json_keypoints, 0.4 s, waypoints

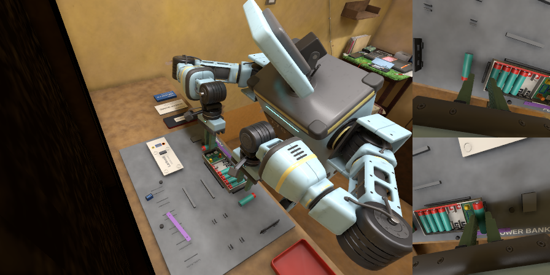R 419 -95 889, 7 14 -99, 4 -99 -14, 17. L 407 108 884, -1 -1 -100, 7 -100 0, 28. Base. Camera 754 408 1483, -39 -62 -68, -87 49 5
{"right": {"points": [409.8, -112.8, 1006.9, 417.8, -77.1, 891.1, 419.3, -113.8, 885.9]}, "left": {"points": [407.5, 108.2, 1004.5, 408.6, 83.5, 884.6, 405.2, 131.7, 884.4]}, "base": [0.0, 0.0, 0.000]}

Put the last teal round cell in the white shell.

{"right": {"points": [397.9, -42.1, 1000.6, 410.3, -5.8, 886.4, 411.0, -25.6, 882.0]}, "left": {"points": [411.5, 142.5, 998.8, 413.5, 119.0, 878.7, 409.3, 167.2, 879.0]}, "base": [0.0, 0.1, 0.000]}
